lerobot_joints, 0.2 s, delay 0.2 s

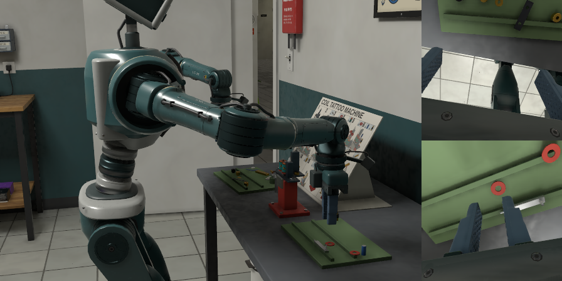R joints 75 63 -86 100 -98 82 -138, 453 -330 926, 0 0 -100, -9 -100 0, 26. L joints 103 70 -109 136 -91 82 -115, 314 252 990, -1 0 -100, -1 -100 0, 110. Torso joints 444. Base. Camera -25 -1442 1379, 17 96 -22, 98 -18 -3
{"right_j1.pos": 74.8, "right_j2.pos": 62.6, "right_j3.pos": -85.8, "right_j4.pos": 99.6, "right_j5.pos": -98.3, "right_j6.pos": 82.1, "right_j7.pos": -137.6, "right_grip.pos": 24, "left_j1.pos": 103.0, "left_j2.pos": 69.8, "left_j3.pos": -109.2, "left_j4.pos": 135.6, "left_j5.pos": -91.5, "left_j6.pos": 82.0, "left_j7.pos": -115.4, "left_grip.pos": 100, "t1.pos": 443.8, "forward.pos": 0.0, "left.pos": 0.0, "turn_left.pos": 0.0}

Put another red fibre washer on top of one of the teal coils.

{"right_j1.pos": 73.5, "right_j2.pos": 62.8, "right_j3.pos": -86.3, "right_j4.pos": 98.4, "right_j5.pos": -99.1, "right_j6.pos": 80.3, "right_j7.pos": -140.6, "right_grip.pos": 24, "left_j1.pos": 103.0, "left_j2.pos": 69.8, "left_j3.pos": -109.2, "left_j4.pos": 135.7, "left_j5.pos": -91.4, "left_j6.pos": 82.0, "left_j7.pos": -115.4, "left_grip.pos": 100, "t1.pos": 443.8, "forward.pos": 0.0, "left.pos": 0.0, "turn_left.pos": 0.0}
